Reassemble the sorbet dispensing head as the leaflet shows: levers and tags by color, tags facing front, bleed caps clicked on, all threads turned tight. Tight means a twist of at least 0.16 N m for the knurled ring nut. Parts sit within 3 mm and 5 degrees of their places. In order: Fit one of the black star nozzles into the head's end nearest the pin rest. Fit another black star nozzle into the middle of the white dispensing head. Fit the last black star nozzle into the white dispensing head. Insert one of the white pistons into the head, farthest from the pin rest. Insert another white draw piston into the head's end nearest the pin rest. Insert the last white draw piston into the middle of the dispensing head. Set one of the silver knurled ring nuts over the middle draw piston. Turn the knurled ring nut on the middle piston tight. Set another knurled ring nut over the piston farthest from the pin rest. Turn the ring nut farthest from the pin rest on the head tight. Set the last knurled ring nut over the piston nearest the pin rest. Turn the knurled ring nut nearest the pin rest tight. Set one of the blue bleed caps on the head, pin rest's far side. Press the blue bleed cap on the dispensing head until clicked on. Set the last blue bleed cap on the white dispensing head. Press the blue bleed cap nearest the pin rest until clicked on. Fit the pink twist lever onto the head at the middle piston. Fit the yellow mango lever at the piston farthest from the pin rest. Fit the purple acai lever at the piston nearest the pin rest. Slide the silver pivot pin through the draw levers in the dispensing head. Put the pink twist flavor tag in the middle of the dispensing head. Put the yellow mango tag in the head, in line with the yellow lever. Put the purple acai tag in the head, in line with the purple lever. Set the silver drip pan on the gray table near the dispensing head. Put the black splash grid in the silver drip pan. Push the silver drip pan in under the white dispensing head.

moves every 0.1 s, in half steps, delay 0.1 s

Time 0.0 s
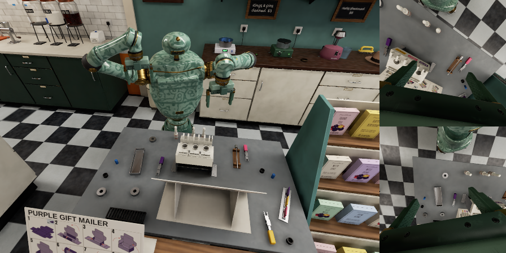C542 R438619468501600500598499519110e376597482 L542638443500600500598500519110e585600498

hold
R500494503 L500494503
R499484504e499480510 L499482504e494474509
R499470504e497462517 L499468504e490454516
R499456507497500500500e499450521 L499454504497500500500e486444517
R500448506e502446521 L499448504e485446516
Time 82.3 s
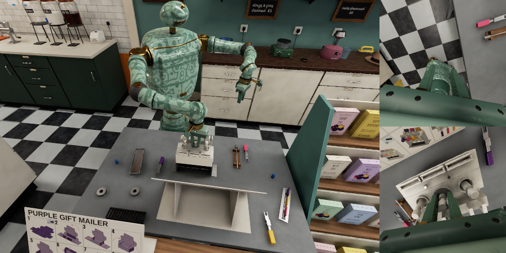C542 R510676407500600499409500541022e444614435 L585662491500600500438500421034e601606561

R500506503501604501500
R500506503500604500500
R497506503500604500500
R499506501503606500500
R500506503503604500500
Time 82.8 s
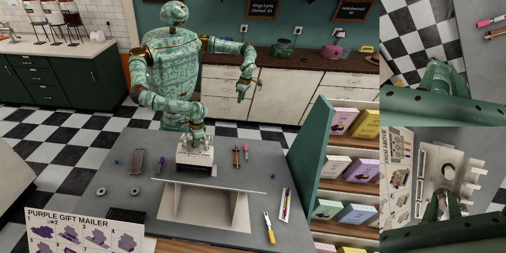C542 R510676408500600499481501598021e444617436 L585663491500600500438500421034e601606561

R499506501500604500500
R499506501500598500500
R499506504503564500500
R500506503
hold
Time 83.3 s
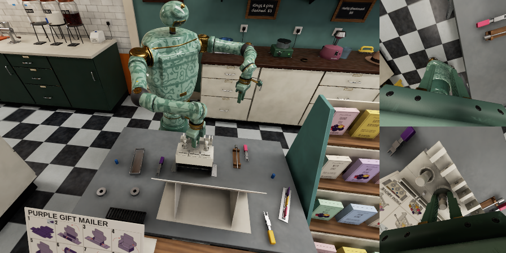C542 R510676408500600500553500585022e444621436 L585662491500600500438500421034e601606561

R500506503500500500500
hold
hold
R500498503
R500492503501494499500
R499492501500456500500
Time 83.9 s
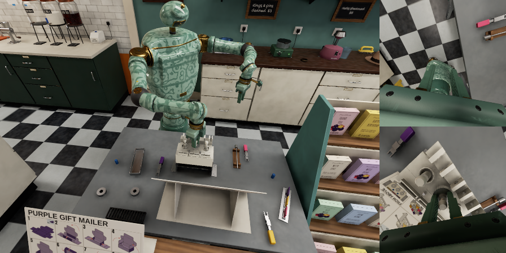C542 R510676408500600499553501585022e444621436 L585663491500600500438500421034e601606561

R499494501500414500500
R500498500500394500500
R500498500500392500500
R500498500500392500500
R500498500501390499500
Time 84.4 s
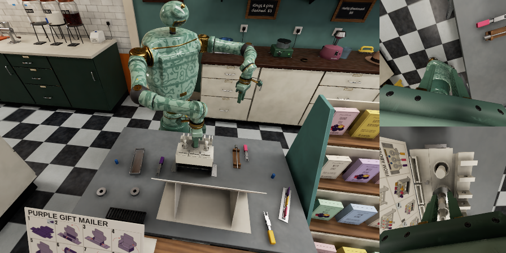C542 R510676408500600500484500599022e444617436 L585663491500600500438500421034e601606561

R499500501500390497500
R499498501499390499500
R499500501500392500500
R500498500500392500500
R500498500500392500500
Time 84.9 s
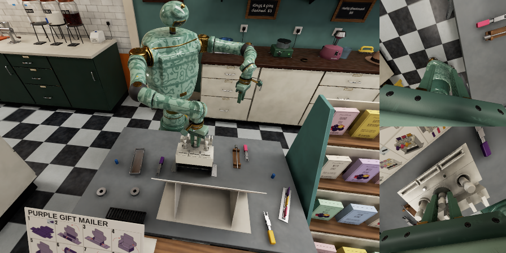C542 R510676408500600500408500539022e444613435 L585663491500600500438500421034e601606561

R500498500499390499500
R499500501499390499500
R499500501500392500500
R500498500500392500500
R500498500500392500500
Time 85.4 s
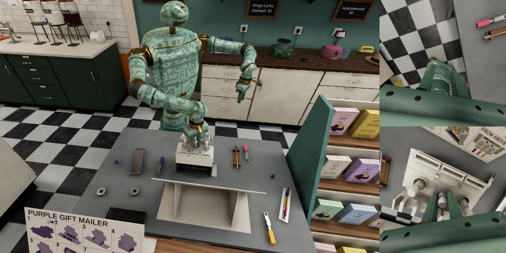C542 R509676408500600500418500443022e444609435 L585663491500600500438500421034e601606561

R500498500500390500500
R499500501500390500500
R499500501500392500500
R500498500501392499500
R500498500501390499500
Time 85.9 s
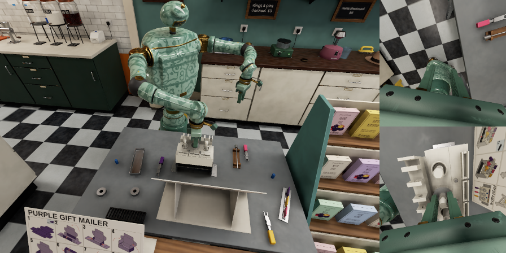C542 R510676408500600499504500400022e445606434 L585663491500600500438500421034e601606561

R499498501500392500500
R499498501500392500500
R499500501500392500500
R500500500500390500500
R500498500500390500500
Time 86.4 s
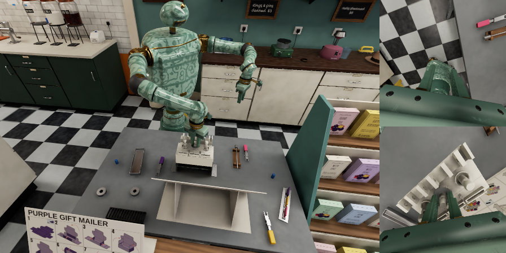C542 R510676408500600500587500451022e445603435 L585663491500600500438500421034e601606561

R500498500500392500500
R499500501500400500500
R499506501500436500500
R499512501500482500500
R500510500500540500500
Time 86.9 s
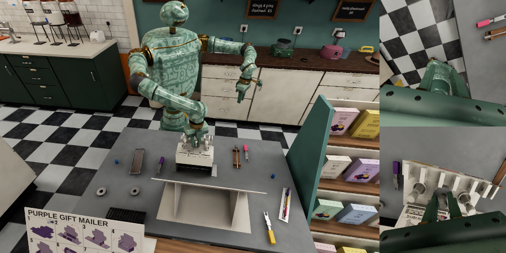C542 R510676408500600500594500535022e446601435 L585663491500600500438500421034e601606561

R500508500500586500500
R500508500500608500500
R500508500500612500500e494520500
R500506500500612500500
R500506500500612500500
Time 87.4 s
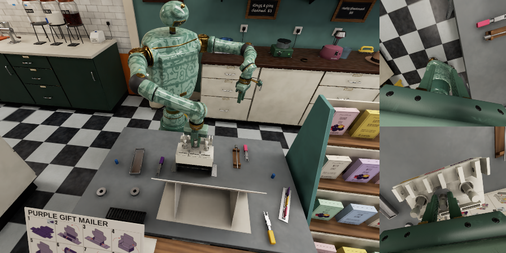C542 R510677408500600500595500467022e446604435 L585662491500600500438500421034e601606561

R499506501500610500500
R499506501500612500500
R499506501500612500500
R499506501500612500500
R499506501500612500500
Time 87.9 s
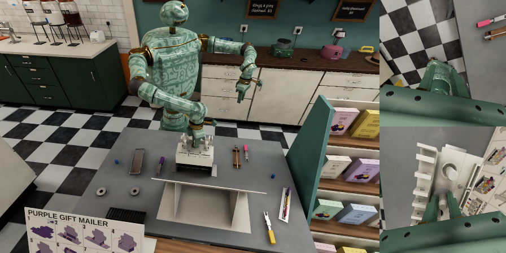C542 R510677408500600499523499403022e445606435 L585663491500600500438500421034e601606561

R499506501500612500500
R499506501500610500500
R499506501500612500500
R499506501500612500500
R499506501500612500500
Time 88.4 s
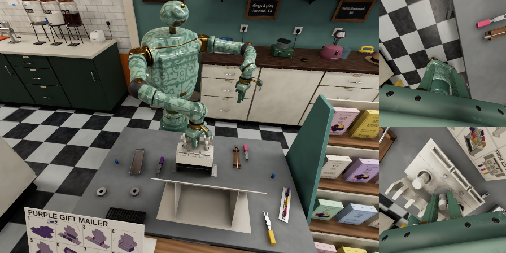C542 R510677408500600499430500429021e444609435 L585663491500600500438500421034e601606561

R499506501503612500500
R500506503503612500500
R500506503500610500500
R499506504500612500500
R499506504501612501500
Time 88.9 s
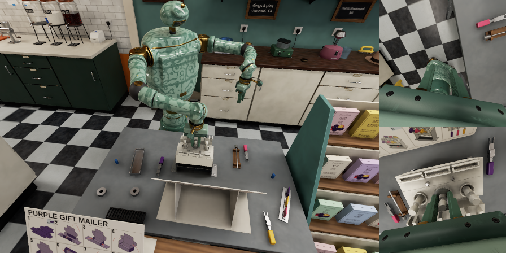C542 R510677407500600499402500522022e444613435 L585663491500600500438500421034e601606561

R500506503503612500500
R500504503500610500500
R499504501500612500500
R499504501503612500500e500528506
R499504501503610500500
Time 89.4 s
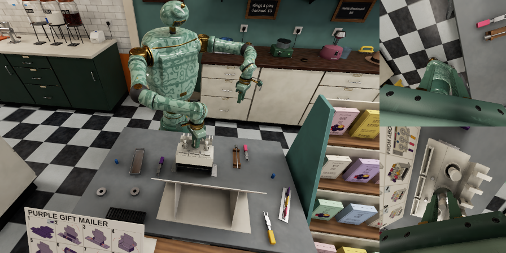C542 R510677408500600499467501594021e444616436 L585663491500600500438500421034e601606561

R499504501500612500500
R497504503500604500500
R497504503501566501500
R499504501501528501500
hold
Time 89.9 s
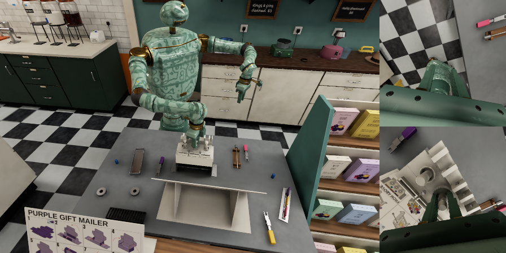C542 R510677408500600499551501586022e444621437 L585662491500600500438500421034e601606561

R499504501501502499500
hold
hold
R499498501
R499492501500494500500
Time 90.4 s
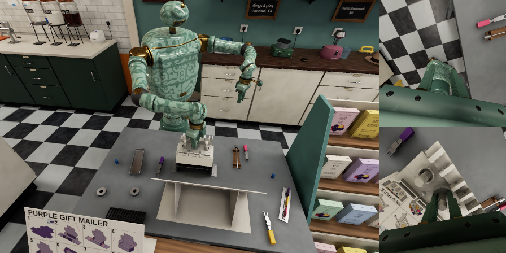C542 R510677408500600500553500585022e444622437 L585663491500600500438500421034e601606561

R499492501500456500500
R499496501500416500500
R500498500500396500500
R500498500500392500500
R500498500499390499500
